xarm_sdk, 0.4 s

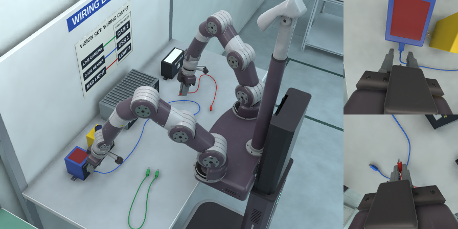R 413 -257 903, 9 14 -99, 81 -58 -1, 11. L 515 340 903, 32 1 -95, 1 -100 0, 38. Base. Camera -277 1141 2312, 33 -62 -71, -87 -49 2
right.set_servo_cartesian([412.8, -257.4, 903.3, -179.6, -9.6, 54.4])
right.set_gripper_position(96)
left.set_servo_cartesian([515.2, 340.2, 903.2, -179.7, -18.6, 0.4])
left.set_gripper_position(342)
base.move(0.0, 0.0, 0.0)

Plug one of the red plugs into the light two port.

right.set_servo_cartesian([464.2, -242.3, 898.2, -180.1, -10.1, 19.6])
right.set_gripper_position(0)
left.set_servo_cartesian([515.6, 340.0, 902.9, -179.7, -18.6, 0.5])
base.move(0.1, 0.0, 0.0)
